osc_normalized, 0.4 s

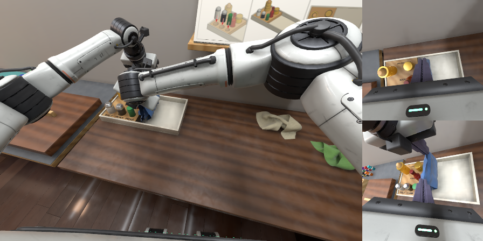R 568 196 952, 67 28 -69, -15 -86 -49, 2. L 699 178 953, 44 -5 -90, -17 -98 -3, 2. Base. Head 3 49. Camera 148 4 1304, 66 3 -75, 5 -100 0

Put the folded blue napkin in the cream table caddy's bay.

[-0.022, -0.159, -0.112, -0.070, 0.023, 0.010, 0.99, -0.032, -0.157, -0.117, -0.062, -0.003, 0.003, 0.99, 0.000, 0.000, 0.000, 0.000, 0.000]
